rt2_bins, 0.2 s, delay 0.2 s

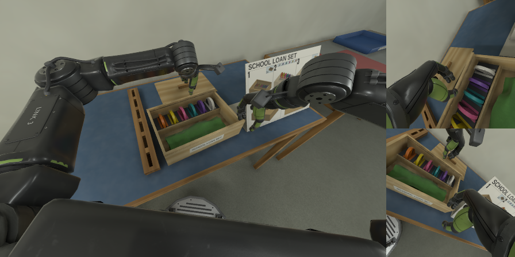R 384 -142 184, -9 -4 -100, 90 42 -9, 41, tips 15 18 125, 23 74 125, 6 74 125, -10 40 66, -21 39 59. L 568 65 159, 7 8 -99, -100 5 -7, 22, tips 15 -28 125, 24 -65 125, 6 -66 126, -10 -41 66, -22 -40 59. Base. Camera 95 7 517, 59 7 -81, 11 -99 0

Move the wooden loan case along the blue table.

0 135 144 115 130 123 137 175 128 131 128 128 126 128 128 126 128 128 128 128 128 128 128 121 151 121 121 132 169 171 128 128 128 128 128 128 128 127 128 128 128 128 128 128 128 128 128 128
